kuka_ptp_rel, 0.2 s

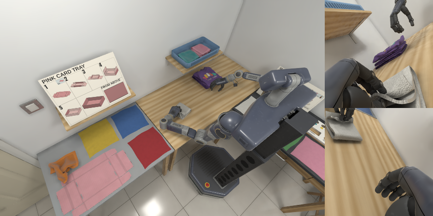R joints 74 73 -104 93 103 -41 -43, 479 -237 113, 6 13 -99, 64 76 14, 52, tips 15 13 124, 21 80 125, 4 81 125, -12 81 121, -28 83 109. L joints 7 23 27 59 65 -97 -101, 502 155 40, 21 -61 -77, -29 71 -64, 3, tips 15 -40 123, 21 -58 126, 4 -59 126, -13 -54 121, -28 -56 109. Torso joints 582. Base. Camera -67 754 1225, 47 -34 -81, -56 -83 2

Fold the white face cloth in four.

R: GRIP(52.1)
L: PTP_REL {A1 -0.40, A2 -0.03, A3 -0.06, A4 0.51, A5 0.18, A6 0.22, A7 0.56}
L: GRIP(22.9)
L: SET_thumb({thumb_x 0.2, thumb_y 12.6, thumb_z 2.3})
L: SET_index({index_x 0.3, index_y -8.3, index_z 1.1})
L: SET_middle({middle_x -0.2, middle_y -7.3, middle_z 1.3})
L: SET_ring({ring_x 1.0, ring_y -3.2, ring_z 0.0})
L: SET_little({little_x 0.0, little_y -7.0, little_z 0.0})
